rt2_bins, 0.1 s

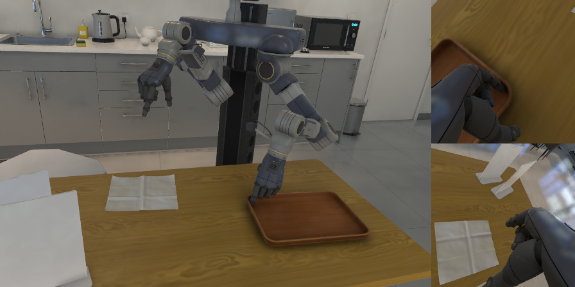R 524 21 261, 0 0 -100, 100 0 0, 72, tips 15 -12 123, 15 105 124, 6 43 74, -10 40 66, -21 39 60. L 434 329 34, -25 -34 -91, -91 -24 34, 40, tips 15 -9 125, 16 -85 126, 6 -44 74, -10 -40 66, -21 -39 60. Camera 1272 625 583, -80 -43 -41, -50 87 7

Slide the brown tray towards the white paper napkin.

0 128 128 128 128 128 128 65 128 128 128 128 128 128 128 128 128 128 128 128 128 128 128 127 127 128 128 128 128 151 128 128 128 128 128 128 128 128 128 128 128 128 128 128 128
